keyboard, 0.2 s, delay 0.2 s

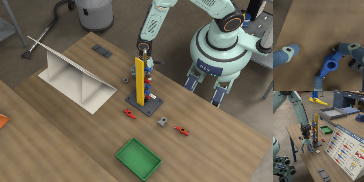R 18 1154 956, 0 100 0, -64 0 -77, 80, tips 0 -47 147, 43 24 147, -42 23 146. Base. Camera 1171, -2 80 60, 100 2 0

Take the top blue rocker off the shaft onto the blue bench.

> d2 w2 z7 thumb 0 -3 0 index 7 4 1 middle -7 4 1
